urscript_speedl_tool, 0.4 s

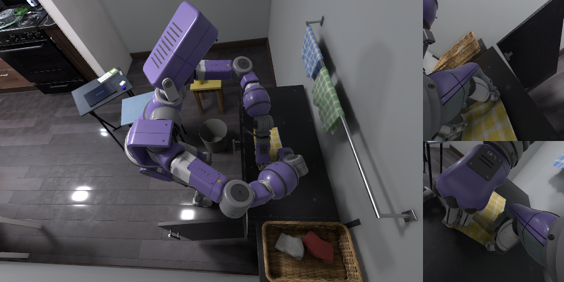R 203 928 417, 0 100 0, 4 0 100, 30, tips 15 24 124, 21 70 125, 4 69 125, -13 70 121. L 100 931 420, 0 100 0, 4 0 100, 0, tips 12 -43 125, 22 -46 124, 4 -51 126, -13 -47 122. Base. Camera 1750, -13 84 52, 99 15 0

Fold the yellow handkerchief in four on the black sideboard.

speedl(in_tool([0.002, -0.007, -0.001, 0.00, 0.00, 0.00]), a=5) # right
rq_move(174) # right
set_thumb([0.000, 0.000, 0.000]) # right
set_index([0.000, 0.000, 0.000]) # right
set_middle([0.000, 0.000, 0.000]) # right
set_ring([0.000, 0.000, 0.000]) # right
speedl(in_tool([0.000, 0.000, 0.000, 0.00, 0.00, 0.00]), a=5) # left
rq_move(255) # left
set_thumb([0.000, 0.000, 0.000]) # left
set_index([0.000, 0.000, 0.000]) # left
set_middle([0.000, 0.000, 0.000]) # left
set_ring([0.000, 0.000, 0.000]) # left
set_base([0.000, 0.000, 0.000])
